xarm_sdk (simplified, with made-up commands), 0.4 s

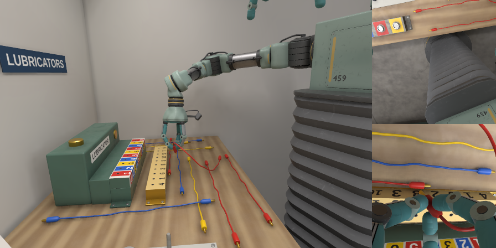R 494 -374 116, 13 16 -98, 65 73 21, 11, tips 0 -17 147, 12 0 144, -12 1 144. L 382 -23 518, 0 0 -100, 0 -100 0, 142, tips 0 82 147, 71 -41 147, -71 -41 147. Base. Camera 761 344 384, -39 -89 -23, -91 41 -3
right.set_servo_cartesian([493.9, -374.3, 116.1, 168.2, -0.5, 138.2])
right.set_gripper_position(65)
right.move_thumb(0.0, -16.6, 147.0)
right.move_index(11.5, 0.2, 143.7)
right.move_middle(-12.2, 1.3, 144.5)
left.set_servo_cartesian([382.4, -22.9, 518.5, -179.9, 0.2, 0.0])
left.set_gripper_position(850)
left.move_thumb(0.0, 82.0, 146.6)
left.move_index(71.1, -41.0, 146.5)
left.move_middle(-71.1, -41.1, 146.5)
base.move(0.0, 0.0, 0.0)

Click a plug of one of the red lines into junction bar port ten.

right.set_servo_cartesian([505.2, -421.9, 116.8, 156.5, -0.5, 114.2])
right.set_gripper_position(0)
right.move_thumb(0.0, -14.9, 146.5)
right.move_index(-6.3, -1.9, 134.7)
right.move_middle(5.7, -2.2, 134.3)
left.set_servo_cartesian([382.3, -22.7, 518.4, -180.0, 0.2, 0.0])
